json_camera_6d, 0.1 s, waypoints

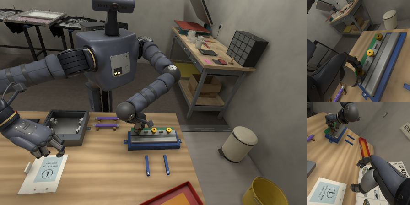R -341 153 497, -13 78 62, 99 15 1, 62, tips 15 8 125, 24 86 125, 6 86 125, -10 40 66, -22 39 60. L -76 139 788, -13 78 61, -42 51 -75, 19, tips 16 -30 124, 24 -64 125, 6 -65 125, -10 -43 56, -22 -42 51. Base. Camera 670, 13 -78 -61
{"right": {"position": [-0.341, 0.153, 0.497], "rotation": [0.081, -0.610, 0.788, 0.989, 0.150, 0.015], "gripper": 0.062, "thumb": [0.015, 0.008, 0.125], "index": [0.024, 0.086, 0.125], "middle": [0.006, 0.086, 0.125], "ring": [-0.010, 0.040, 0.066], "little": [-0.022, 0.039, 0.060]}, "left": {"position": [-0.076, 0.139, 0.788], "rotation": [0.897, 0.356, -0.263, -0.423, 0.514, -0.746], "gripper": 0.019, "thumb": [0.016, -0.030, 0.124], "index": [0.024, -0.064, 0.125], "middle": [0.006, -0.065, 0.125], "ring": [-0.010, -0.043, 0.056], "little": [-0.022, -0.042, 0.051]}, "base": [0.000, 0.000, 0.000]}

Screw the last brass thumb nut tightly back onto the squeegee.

{"right": {"position": [-0.341, 0.153, 0.497], "rotation": [0.087, -0.607, 0.790, 0.987, 0.158, 0.013], "gripper": 0.064, "thumb": [0.015, 0.008, 0.125], "index": [0.024, 0.086, 0.125], "middle": [0.006, 0.086, 0.125], "ring": [-0.010, 0.040, 0.065], "little": [-0.021, 0.039, 0.060]}, "left": {"position": [-0.078, 0.138, 0.789], "rotation": [0.898, 0.355, -0.262, -0.422, 0.520, -0.743], "gripper": 0.005, "thumb": [0.015, -0.033, 0.123], "index": [0.024, -0.063, 0.125], "middle": [0.006, -0.064, 0.124], "ring": [-0.010, -0.043, 0.056], "little": [-0.021, -0.041, 0.051]}, "base": [0.000, 0.000, 0.000]}
